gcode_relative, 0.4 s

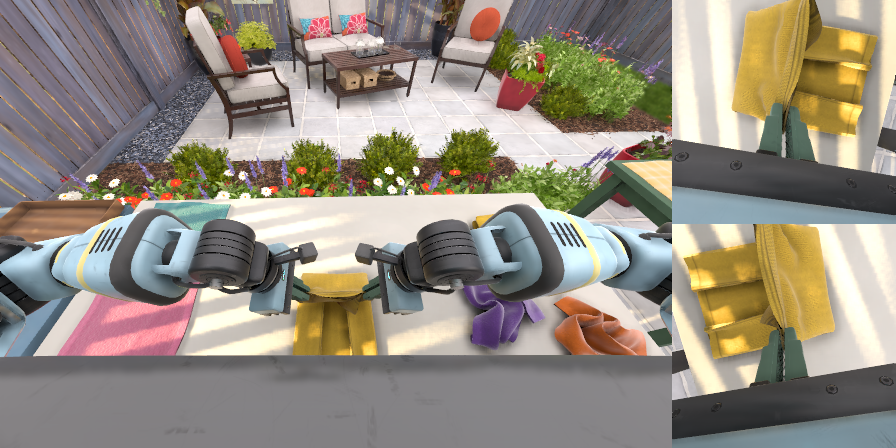R 342 -69 911, 12 38 -92, 99 2 13, 4. L 340 68 912, 11 -38 -92, -99 0 -12, 6. Base. Head 0 52. Camera 160 0 1364, 62 0 -78, 0 -100 0

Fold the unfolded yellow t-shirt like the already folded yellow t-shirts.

T1 G91 G1 X-39.4 Y-0.9 Z-29.8 A0.1 B-3.0 C-0.1 S1.2
T2 G91 G1 X-40.0 Y-0.8 Z-29.9 A-0.1 B-3.4 C0.3 S7.9
